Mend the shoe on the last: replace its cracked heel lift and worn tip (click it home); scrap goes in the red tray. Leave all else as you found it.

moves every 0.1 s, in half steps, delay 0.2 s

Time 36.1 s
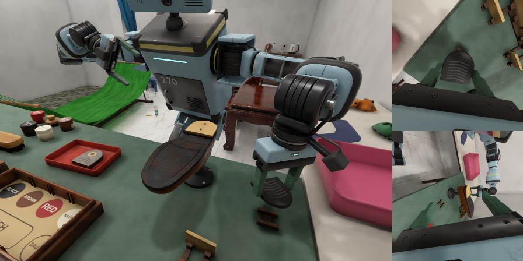C528 R447532417581550469547413483110e351528488 L546576325500600500404500472070e598525382

L492466507500462500500
L491468509500462500500
L490470510500462500500
L490468510500464500500
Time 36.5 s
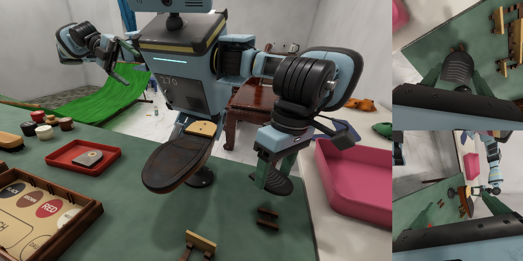C528 R447533417581550469547413483110e351528488 L545569327500600500415500447070e598524381

L489468512500464500500
L486470513501462498500
L486472513501462498500
L486474513500462500500
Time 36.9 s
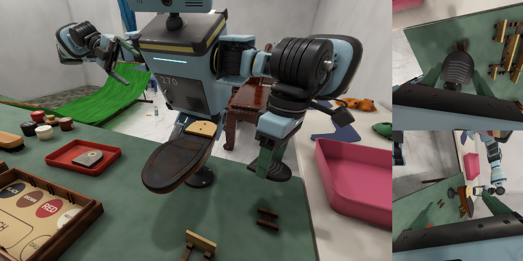C528 R447532417581550469547413483110e351528488 L542561329500600500436500423070e597523381

L485474515500462500500e499486497
L484474516500464500500
L483474518500464500500
L483476518500462500500
